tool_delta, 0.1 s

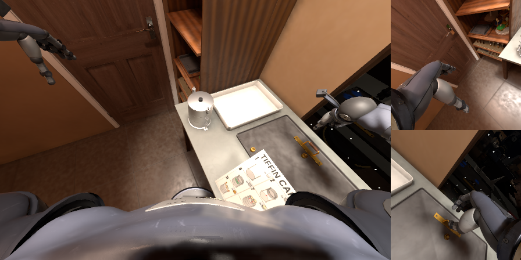R 566 501 321, 0 100 0, 85 0 53, 30, tips 15 24 124, 23 69 125, 6 70 125, -10 40 66, -21 39 59. L -403 242 360, 0 100 0, 1 0 -100, 96, tips 15 12 123, 21 -106 124, 4 -106 125, -13 -107 122, -28 -104 102. Base. Camera 1484, 0 86 51, 100 0 0

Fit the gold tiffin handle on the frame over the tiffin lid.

R457510534500500511501t500500500i500500500r500500500l499500500 L500500500 B500500500
